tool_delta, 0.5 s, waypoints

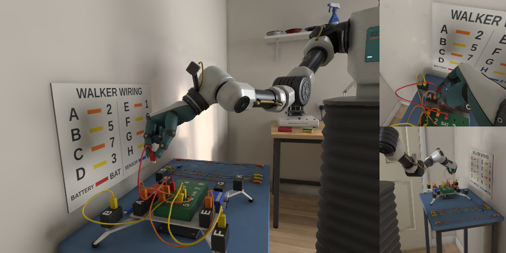R -88 138 504, -27 85 -45, -91 -8 40, 2, tips 15 35 125, 16 58 126, 6 45 64, -10 43 57, -22 41 52. Base. Camera 324, -1 16 99, 100 4 0

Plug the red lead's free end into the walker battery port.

R442525543501505504499t501509498i501492498m500500500r500500499l500500500 B500500500
